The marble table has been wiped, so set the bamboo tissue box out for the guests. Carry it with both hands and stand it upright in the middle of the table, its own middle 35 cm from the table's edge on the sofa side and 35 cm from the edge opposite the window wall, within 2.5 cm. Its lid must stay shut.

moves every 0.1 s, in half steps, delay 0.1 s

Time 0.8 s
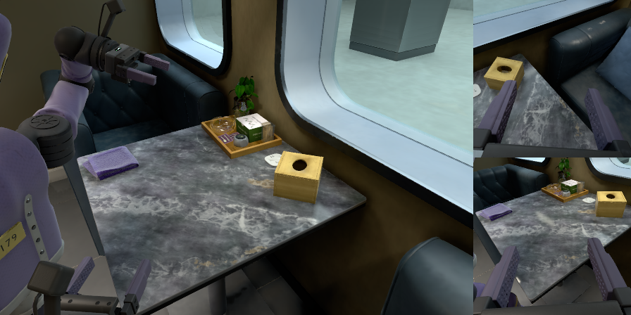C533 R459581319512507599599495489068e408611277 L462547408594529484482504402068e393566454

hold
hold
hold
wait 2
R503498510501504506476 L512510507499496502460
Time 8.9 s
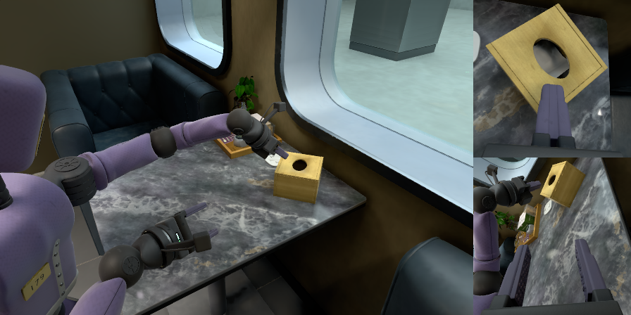C533 R484604364563521575538576447044e430608279 L534618438567570524545488412000e449602434

L548526519
L535532513
L518536506
L504528501
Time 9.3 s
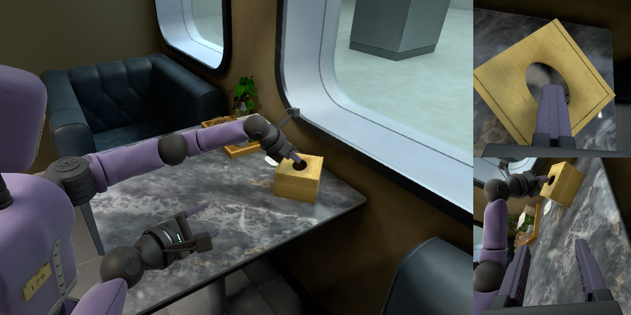C533 R485605364563521575538576447044e430609279 L543626441567570524545488412000e455602425

L497518498
L492508497
hold
hold
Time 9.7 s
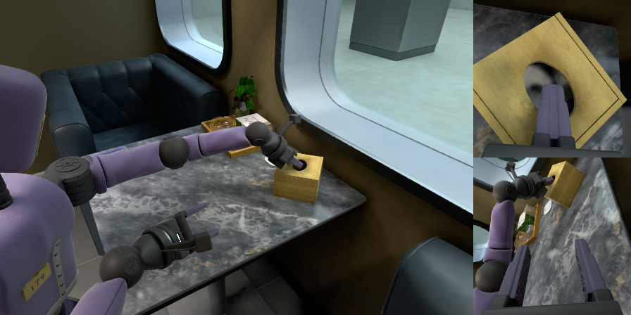C533 R485605364563521575538576447044e430609279 L543628441567570525545488412000e455603425

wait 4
L492496497
hold
hold
hold
L488498493
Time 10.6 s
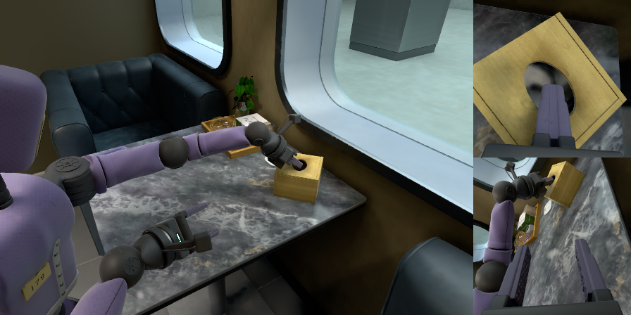C533 R485605364563521575538576447044e430609279 L543627441567570525545488412000e455603425

L481498486
L472498477498500499500
L464500468496500502500
L454500458495500506500
